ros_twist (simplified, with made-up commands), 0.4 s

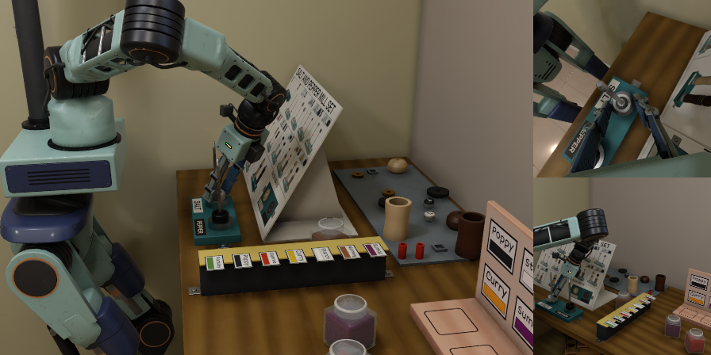R 309 34 60, -34 35 -87, 70 71 1, 49. Base. Camera 235 -1287 599, 13 92 -36, 99 -14 -1

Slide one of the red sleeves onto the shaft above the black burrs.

twist: {linear: {x: -0.001, y: 0.001, z: 0.048}, angular: {x: 0.00, y: 0.00, z: 0.00}}
gripper: {position: 0.049}
cmd_vel: {linear: {x: 0.000, y: 0.000}, angular: {z: 0.000}}
